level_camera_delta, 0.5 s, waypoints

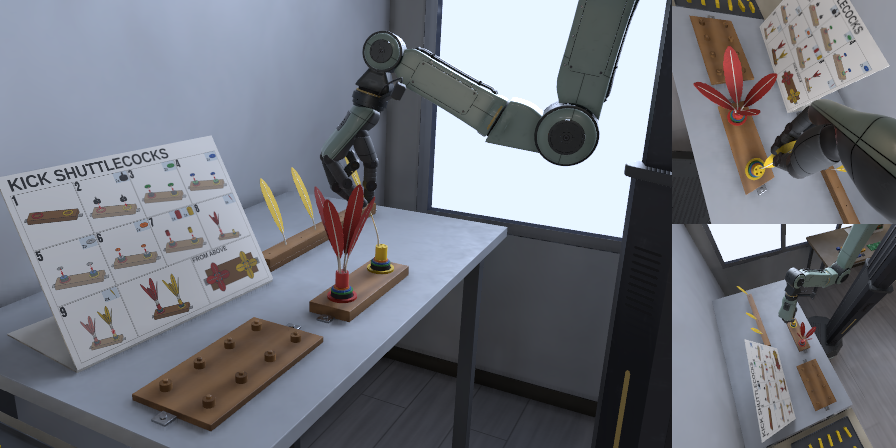R 51 337 1190, 34 94 1, -94 34 -9, 0, tips 21 47 149, 33 61 150, 8 61 150, -13 51 68. Base. Camera 1344, 0 31 95, 100 -1 0

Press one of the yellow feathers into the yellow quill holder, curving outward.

R500501500500500501501t503531486i494486494m497483490r500500500 B500500500
